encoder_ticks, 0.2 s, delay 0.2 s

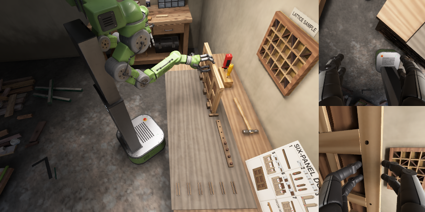R joints -6 -50 75 70 105 54 -128, 558 -304 272, 79 -55 -29, 24 -17 96, 46, tips 18 -31 146, 18 30 146, -18 31 146, -18 -31 146. L joints 19 -32 88 58 61 -149 132, 425 315 230, 0 0 -100, 0 -100 0, 126, tips 18 74 147, 18 -74 147, -18 -74 147, -18 74 147. Torso joints 817. Base. Camera -219 -873 989, 31 54 -78, 81 -58 -8
1976,1476,2903,2839,3239,2657,593,46,18,-31,146,18,30,146,-18,31,146,-18,-31,146,2261,1678,3049,2704,2741,353,3552,126,18,74,147,18,-74,147,-18,-74,147,-18,74,147,817,0,0,2048

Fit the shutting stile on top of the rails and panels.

1976,1480,2899,2836,3237,2656,597,46,18,-32,145,18,31,146,-18,32,146,-18,-31,146,2261,1680,3048,2703,2741,353,3552,126,18,74,147,18,-74,147,-18,-74,147,-18,74,147,817,0,0,2048
